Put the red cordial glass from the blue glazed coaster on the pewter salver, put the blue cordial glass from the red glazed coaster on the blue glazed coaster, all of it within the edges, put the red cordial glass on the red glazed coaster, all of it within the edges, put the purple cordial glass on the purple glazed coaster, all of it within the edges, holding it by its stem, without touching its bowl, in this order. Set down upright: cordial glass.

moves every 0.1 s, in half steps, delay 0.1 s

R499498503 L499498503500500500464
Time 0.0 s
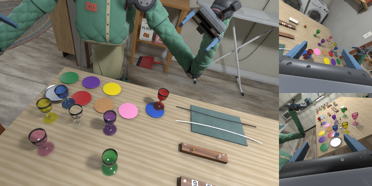C545 R397579377593529476469523408110e300653465 L554559377437529428424456548110e616654467

L494506499504498495500
L489520493510496489500
L480534487517492482500
L472546482522488479500
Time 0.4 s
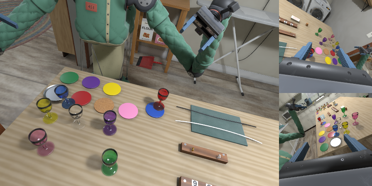C545 R397579377593529476469523408110e300653465 L552563375442538428420458543074e620649468

L468552480526486474500
L468554480526488474500
L470554479528488473500e541420475
L473554479528488473500e528426461
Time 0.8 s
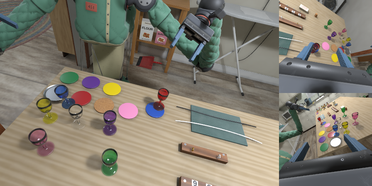C545 R397579377593529476469523408110e300653465 L546575371457560433410468528074e630634466

L476554480528486473500e521430454
L477554481526486474500e507442446
L479554482526488474500e495458439
L481556481526488474500e495452439
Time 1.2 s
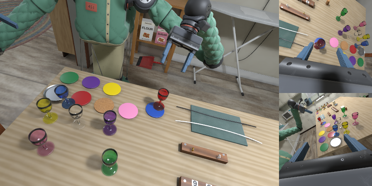C545 R397579377593529476469523408110e300653465 L541586366477579443403481514074e632621457

L487554482526488474500e502442447
L493548485523488476500e500448455
L498538489519492481500e496466463
L500530493513494487500e492482472
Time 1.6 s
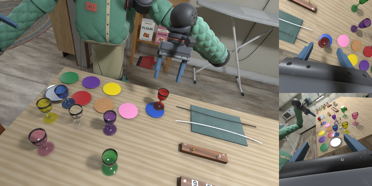C545 R397579377593529476469523408110e300653465 L539596363494589455400495505074e633612449

L501516497509496492500e495490480
L500506500
hold
hold
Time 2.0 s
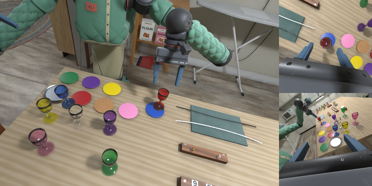C545 R397579377593529476469523408110e300653465 L540600362499591460400500503074e632609446

hold
hold
hold
L499494503
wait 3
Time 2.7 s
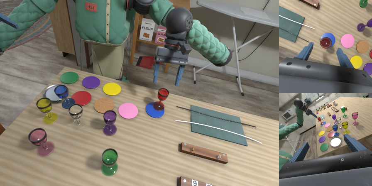C545 R397579377593529476469523408110e300653465 L540600362499591460400500503074e632609446

L500514496e504492502
L499530487e510482508
L500542481e504494507
L500544481e498512504
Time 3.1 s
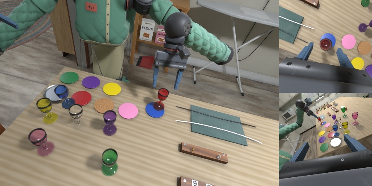C545 R397579377593529476469523408110e300653465 L540604360499592460400500503074e633606447

L498544482e494520501
L498538485
L498524489
L500518493500500500460
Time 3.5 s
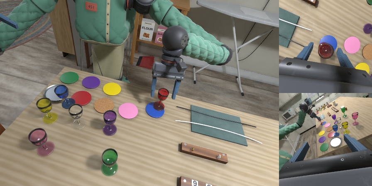C545 R397579377593529476469523408110e300653466 L539613356499592460400500503074e633609448

L500510496
L499504498
hold
hold
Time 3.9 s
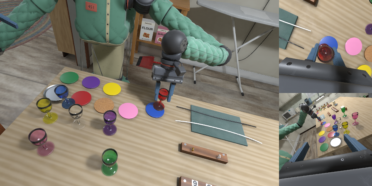C545 R397579377593529476469523408110e300653466 L539615355499592460400500503040e633610449

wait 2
L498472504
L492448505
L462436512
L432442519
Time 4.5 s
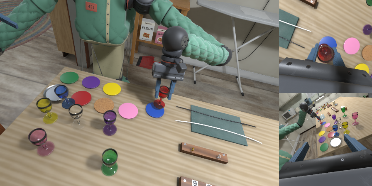C545 R397579377593529476469523408110e300653466 L538609355499592460400500503040e631609444

L406460528e459482419
L399482530e468452426
L395492532e473438430
L393496533e464442426
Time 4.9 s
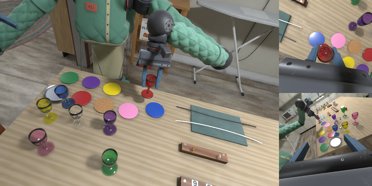C545 R397579377593529476469523408110e300653465 L519603361500591460400501502040e623601429

L393496533e451448422
L391498533e448442420
L391498533500498500500e438442416
L395496532e436442420
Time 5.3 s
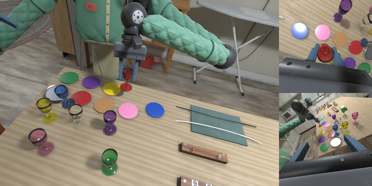C545 R397579377593529476469523408110e300653466 L500603366500591460400501502040e616592417

L393496529e423442418
L392496523e417446420
L390498509501500502500e408446423
L392496497e402448429
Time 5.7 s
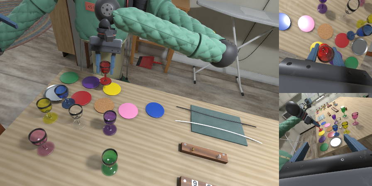C545 R396580377593529476469523408110e300653465 L475603372500591459400501501040e595577396

L393496484e398468434
L397498475e398492441
L399498466e399502447
L401496465
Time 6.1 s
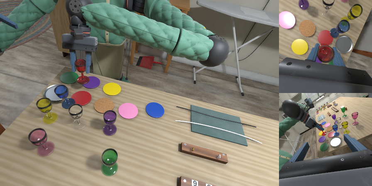C545 R396580377593529476469523408110e300653465 L453603368500592460400501501040e574571384

L410506469
L427512473498498501500
L450520480
L475524490
